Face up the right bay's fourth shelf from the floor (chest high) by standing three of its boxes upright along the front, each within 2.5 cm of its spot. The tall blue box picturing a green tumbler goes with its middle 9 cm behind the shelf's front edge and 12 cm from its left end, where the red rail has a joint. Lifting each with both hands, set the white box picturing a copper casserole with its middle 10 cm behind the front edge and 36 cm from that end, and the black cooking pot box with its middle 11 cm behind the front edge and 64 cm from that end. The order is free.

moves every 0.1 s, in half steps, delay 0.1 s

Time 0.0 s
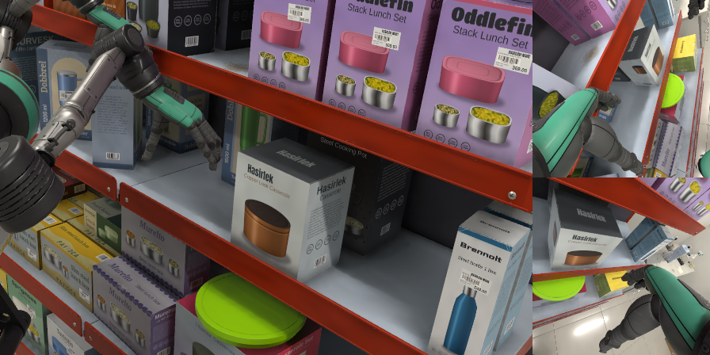C524 R472606504500600500600500506096t515488623i521606624m504606625r487607622l472604602e430586423 L430590574500600500400500494096t515512623i521394624m504394625r487393622l472396602e350579627

hold
R508502498507498503500 L497502493498498500500
R522506498516498507500 L490508481496494499500
R537512493527496511500 L486514470492490500500
R547518491537494513500 L485520462488488500500
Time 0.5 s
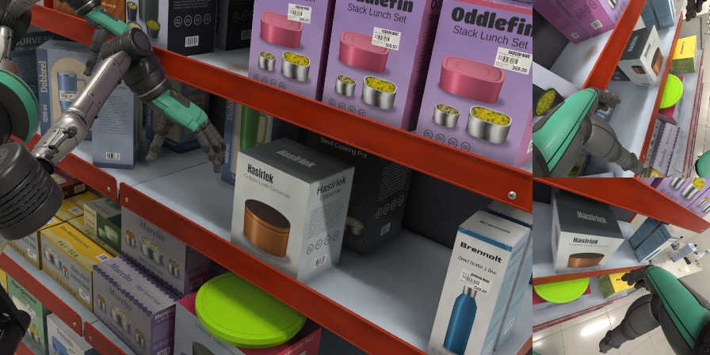C524 R474607504496600507600503508096t515488623i521606624m504606625r487607622l472604602e430588421 L428592572500600498400500491096t515512623i521394624m504394625r487393622l472396602e350579627

R557522489543494514500 L487522464485486499500
R559524489546494516500 L492524469485486499500
R559528491546494516500 L500524478484486499500
R560530493546494516500 L505524485484488499500
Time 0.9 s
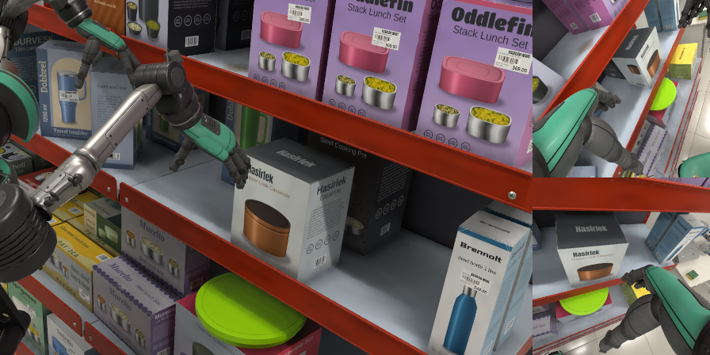C524 R487612503483590540598512516096t515488623i521606624m504606625r487607622l472604602e430602413 L426597563502599486402499480096t515512623i521394624m504394625r487393622l472396602e348579627

R560534493547496513500 L511524492484488501500
R559536491549498511500 L515524495484488501500
R557538491549500511500 L518522497484488499500
R555540491549502509500 L520522498484488499500
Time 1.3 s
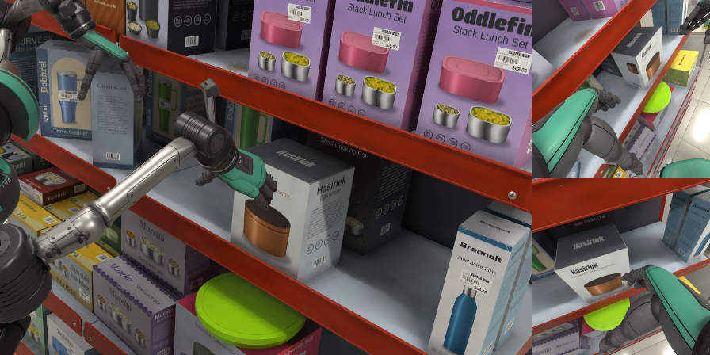C524 R499618503473569568596514523096t515488623i521606624m504606625r487607622l472604602e430615411 L429602562503597474404496472096t515512623i521394624m504394625r487393622l472396602e350582629

R552542494549504509500 L523522502484488499500
R550544496547504509500 L525524503484488501500
R549546499547506509500 L525522505484488501500
R547546501548508507500 L525522505484488501500
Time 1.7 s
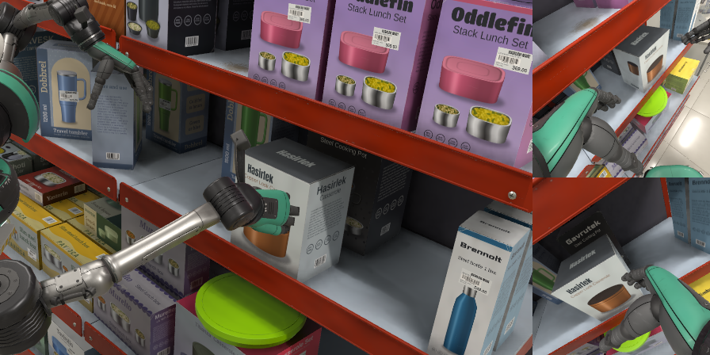C524 R509625503471544585596513526096t515488623i521606624m504606625r487607622l472604602e429625412 L433606561505593465407492465096t515512623i521394624m504394625r487393622l472396602e351584630

R541544502546510505500 L525520505484488499500
R534540506540510507500 L523518506485490499500
R525530505532510506500 L517514505490492500500
R519522504523508504500 L511510504492494500500
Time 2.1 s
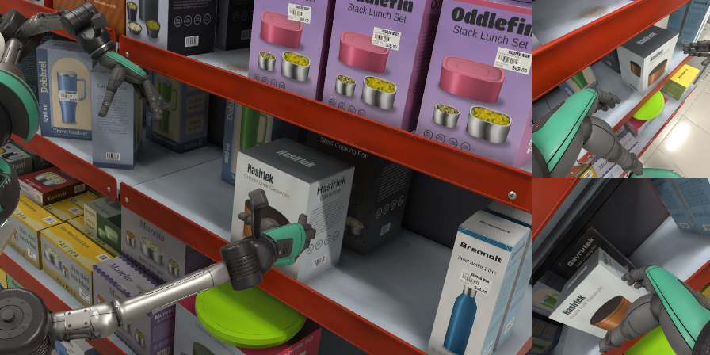C524 R519633504477511597597509522096t515488623i521606624m504606625r487607622l472604602e429641418 L439611562508588454410487459096t515512623i521394624m504394625r487393622l472396602e354589633

R511512502515504501500 L507504503
L502500500
hold
hold
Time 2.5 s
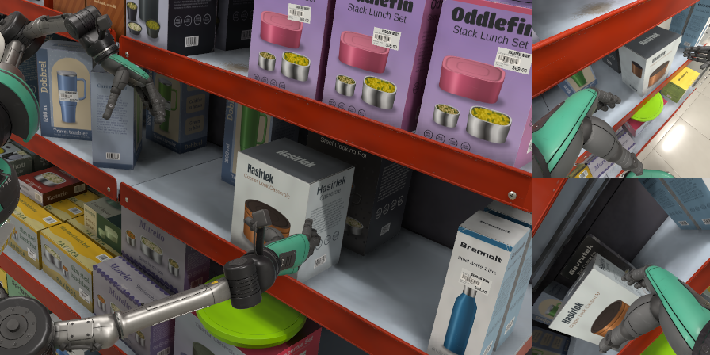C524 R520634504478505597597509521096t515488623i521606624m504606625r487607622l472604602e429644420 L440611562509588453410487458096t515512623i521394624m504394625r487393622l472396602e355590633

Lt504501500i500497499m500496500r500497499
R500500500 L500500500t515502499i501493497m500491498r499494498
Lt515502499i501493497m500491498
Lt514501499m500493499
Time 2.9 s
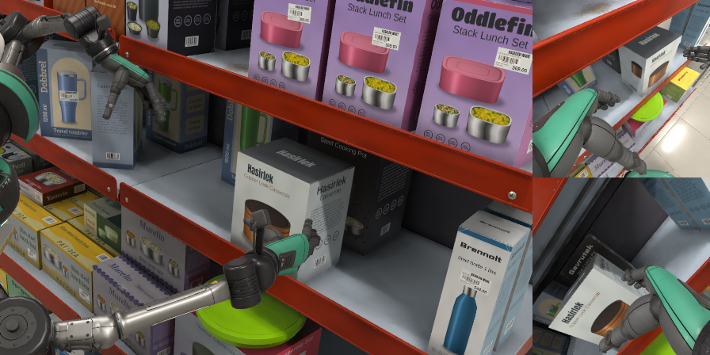C524 R520635504478505597597509521096t515488623i521606624m504606625r487607622l472604602e429644420 L440611562509588453410487458096t524513623i521391623m504388624r487389620l472396602e355590633

Lt511500499m500497500r500499500
Lt511500498
Lt514500497
Lt514500497
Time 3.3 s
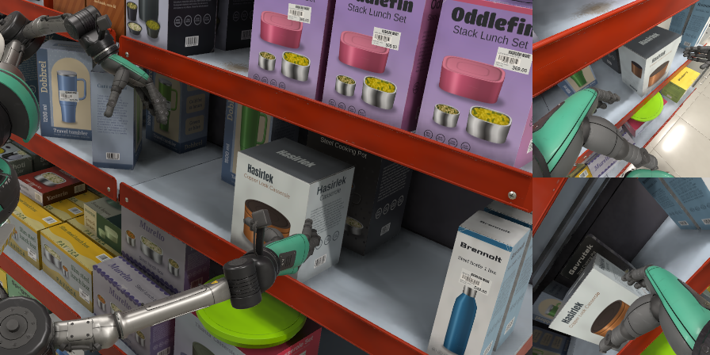C524 R520635504478505597597509521096t515488623i521606624m504606625r487607622l472604602e429644420 L440611562509588453410487458096t541513621i522389622m504383624r487387620l472396602e355590633

Lt511500497
Lt512499497
Lt513499496
Lt511499496
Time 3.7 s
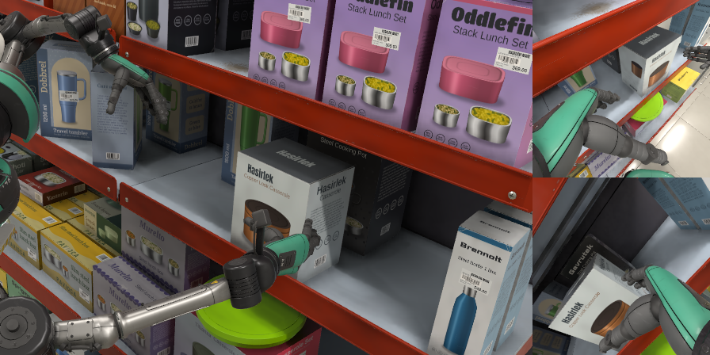C524 R520635504478505597597509521096t515488623i521606624m504606625r487607622l472604602e429644420 L440611562509588453410487458096t555513617i522389622m504383624r487387620l472396602e355590633

Lt514499494
Rt514498500i501507497m500509499r499506498 Lt514498493
Rt516498499 Lt513498493
Rt516499499m500509498 Lt512498493
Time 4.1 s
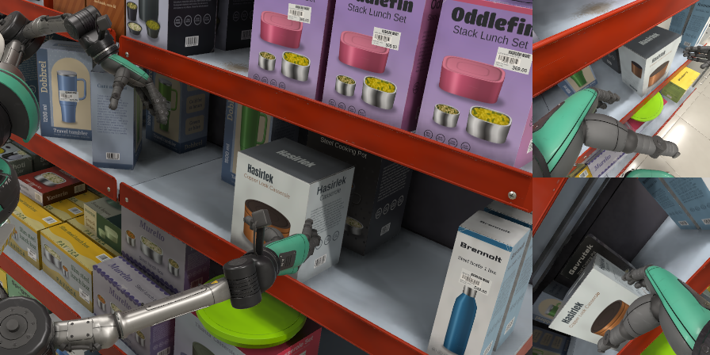C524 R520635504478505597597509521096t525487623i522609623m504613625r487611620l472604602e429644420 L440611562509588453410487458096t574511609i522389622m504383624r487387620l472396602e355590633

Rt515499498i500504498 Lt511498493
Rt512500498 Lt511497493
Rt512500498 Lt512496491
Rt513500497 Lt511496491
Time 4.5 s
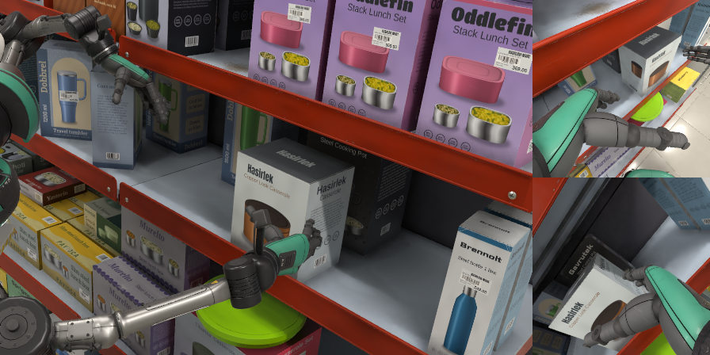C524 R520635504478505597597509521096t542486621i522609623m504617623r487612620l472604602e429644420 L440611562509588453410487458096t588508600i522389622m504383624r487387620l472396602e355590633

Rt513500496 Lt511496490
Rt514501495 Lt510496490
Rt514501495 Lt509496490
Rt511501496 Lt509496490
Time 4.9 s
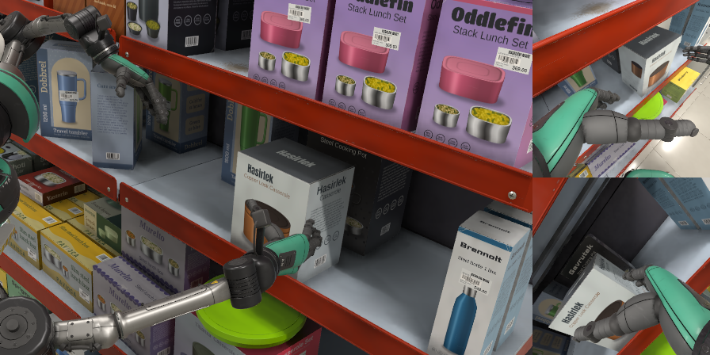C524 R520635504478505597597509521096t559487615i521609623m504617623r487612620l472604602e429644420 L440611562509588453410487458096t601503587i522389622m504383624r487387620l472396602e355590633

Rt510501496 Lt508496490
Rt512502494 Lt507495490
Rt513502493 L501502504498498500500t507494489
Rt513502493 L505510517494492503500t507495489
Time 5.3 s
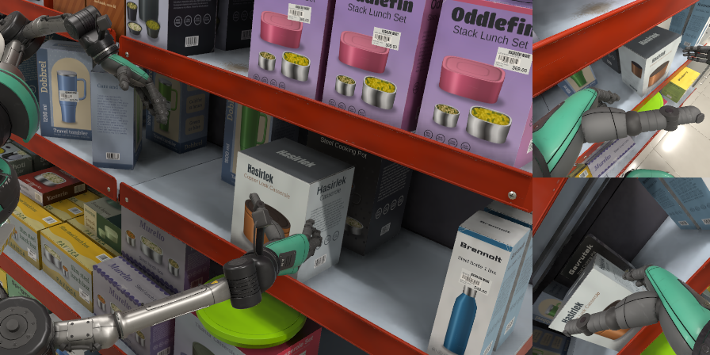C524 R520635504478505597597509521096t571488610i521609623m504617623r487612620l472604602e429644420 L440611562509588453410487458096t609498576i522389622m504383624r487387620l472396602e355590633

Rt511502493 L514524530491484506500t505496490
Rt512503492 L531542533485482505500t505495489
Rt512504491 L549558523482484499500t505494489
Rt512504490 L562564506482486493500
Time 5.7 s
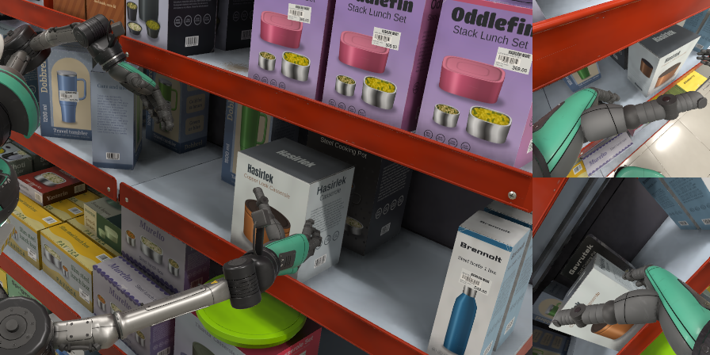C524 R520634504478505597597509521096t586492601i521609623m504617623r487612620l472604602e429644420 L445618567512583446415480450091t617492562i522389622m504383624r487387620l471396602e357598636

Rt511504490 L570564495485488487500t503496491
Rt510504490 L571562490488488482500t504494488
Rt510505489 L572558492489486476500t503494488
Rt509505489 L569554499486482472500t502495490
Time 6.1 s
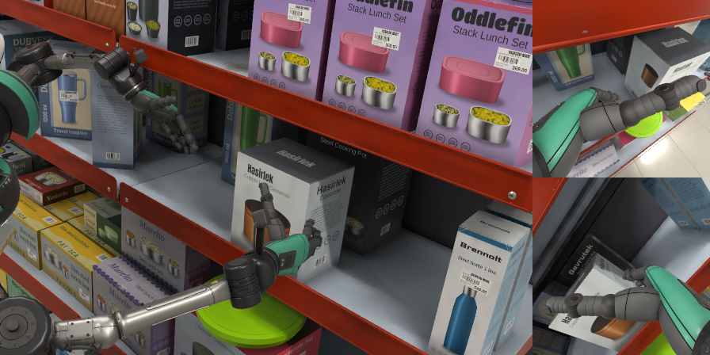C524 R520635504478505597597509521096t602497586i521609623m504617623r487612620l472604602e429644420 L462632566527574438418484445083t622484547i522388622m504383624r487387620l471397603e366611638

Rt509505489 L564548502486480470500t501497494
Rt508505489 L556540507484480470500
Rt507505489 L549532511482480469500
Rt507506488 L544524516482482469500
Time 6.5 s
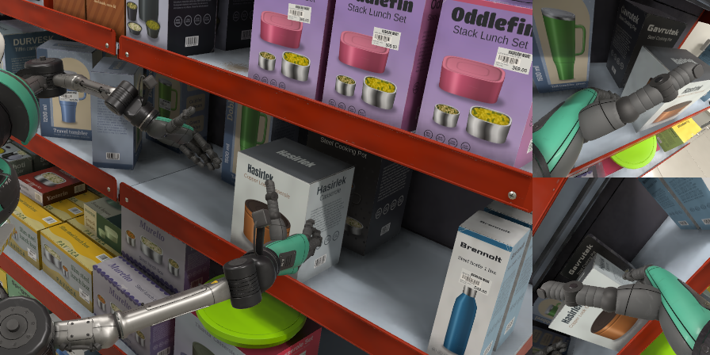C524 R520635504478505597597509521094t612504572i521610623m504617623r487612620l473604602e429644420 L475640567549558435424493436080t623481541i522388622m504383624r487387620l471397603e368617638

Rt506506487 L540520519482482469500
Rt506506487 L537516523480482471500
Rt505506487 L534514528478484472500
Rt504505489 L530510531481488473500
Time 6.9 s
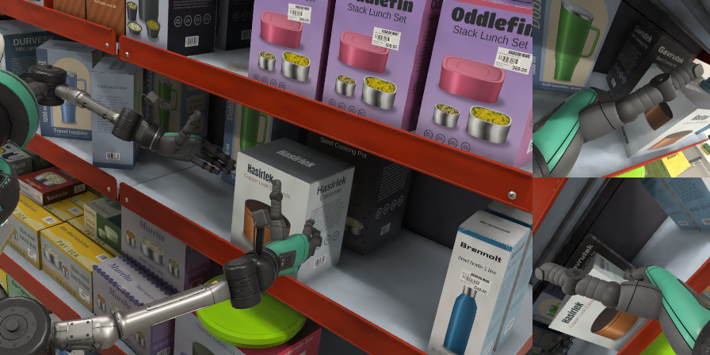C524 R520635504478505597597509521087t620511556i521610623m504617623r487612620l471603603e429644420 L483643572567536435431498428080t623481541i522388622m504383624r487387620l471397603e369623638

Rt503507488 L526508530483490475500
Rt503506489 L519504525486492480500e496548491
L512504518489494486500e490548492
L506502511
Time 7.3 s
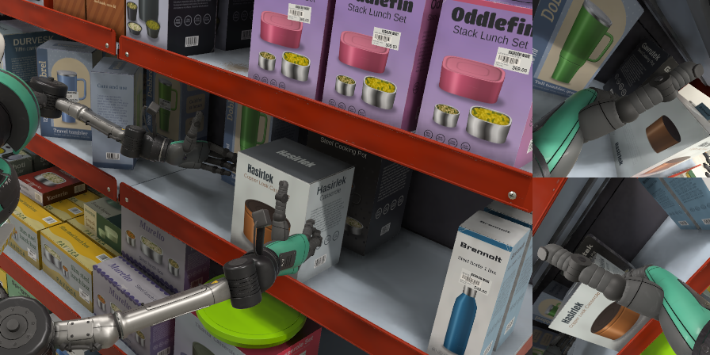C524 R520635504478505597597509521080t623518542i522610623m504617623r487612620l471603603e429644420 L488644577574519436435500424080t623481541i522388622m504383624r487387620l471397603e368632637

hold
hold
hold
Le497518494
Le491548485
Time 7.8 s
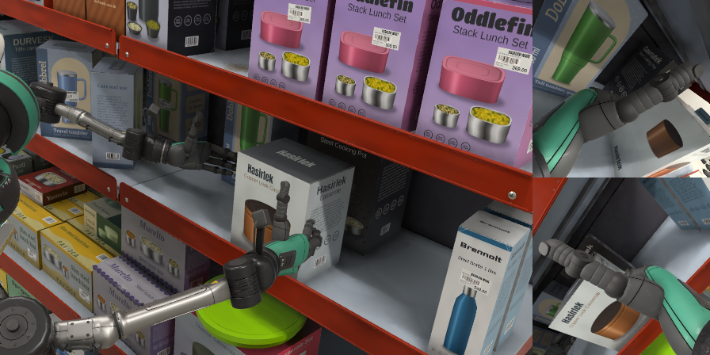C524 R520635504478505597597509521079t623519541i522610623m504617623r487612620l471603603e429644420 L488644578575518436435500424080t623481541i522388622m504383624r487387620l471397603e367634636

L500502500e488568478
Le486576470
L500500498e487578464
L498500498498500500500e490578457
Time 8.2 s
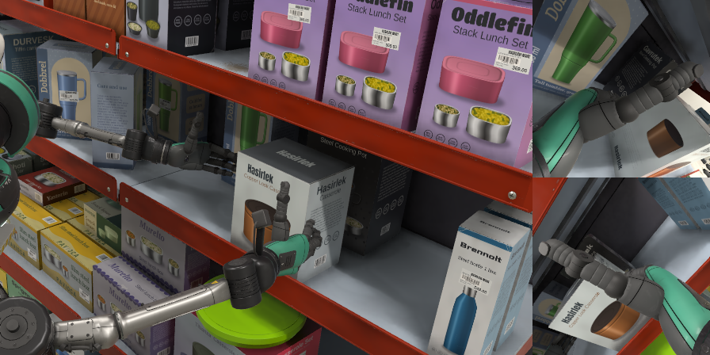C524 R520635504478505597597509521079t623519541i522610622m504617623r487612620l471603603e429644420 L489644578575518436435500424080t623481541i522388622m504383624r487387620l471397603e365645632

Le491578451
L500500498e495576444
Le498572439
L500502498e501570433
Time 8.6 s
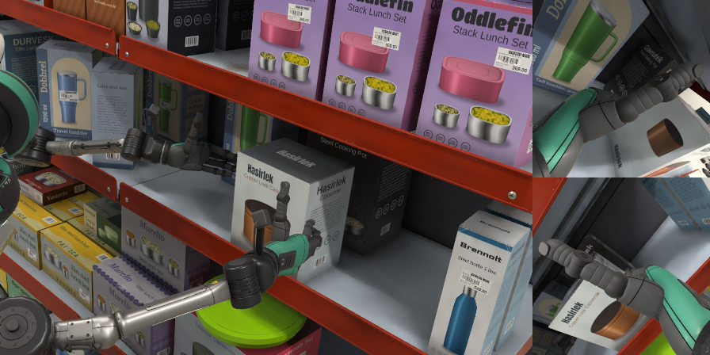C524 R520634504478505597597509521079t623519541i522610622m504617623r487612620l471603603e429644420 L488643578575518437436499423080t623481541i522388622m504383624r487387620l471397603e363665619

L500502498500502500500e504568428
L499500496e509562421
Le512558414
Le514550412
